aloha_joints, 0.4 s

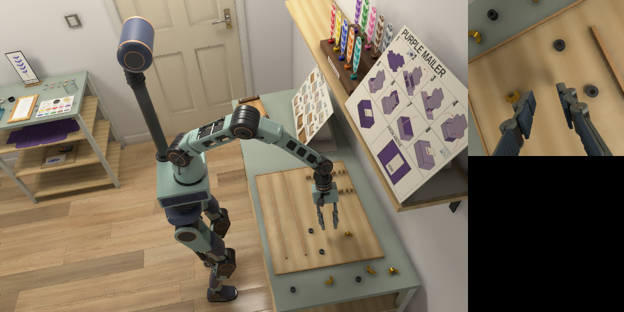R joints 30 49 14 91 -48 40 -64, 559 -291 79, 6 -36 -93, -98 17 -13, 36. Torso joints 426. Base. Camera 222 -1045 1399, 0 68 -73, 98 -14 -12
[0.530, 0.847, 0.249, 1.582, -0.832, 0.706, -1.111, 0.26, 0.426, 0.000, 0.000, 0.000]

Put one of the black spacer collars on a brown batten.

[0.652, 1.015, 0.265, 1.286, -0.880, 0.743, -1.493, 0.26, 0.426, 0.000, 0.000, 0.000]
